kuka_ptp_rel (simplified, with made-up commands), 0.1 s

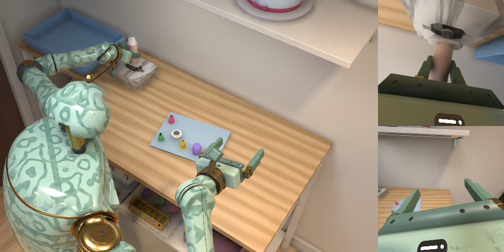R joints 85 60 -28 132 -130 73 2, 476 -178 463, 80 59 -11, 59 -76 26, 110. L joints 118 115 -113 106 -151 47 -143, 403 701 124, 67 49 -55, -59 81 0, 41. Torso joints 287. Base. Camera 87 -813 1345, 24 63 -74, 94 -33 3

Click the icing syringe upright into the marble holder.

L: PTP_REL {A1 0.61, A2 0.02, A3 -1.46, A4 -0.34, A5 -0.80, A6 -0.84, A7 0.97}
L: GRIP(31.3)
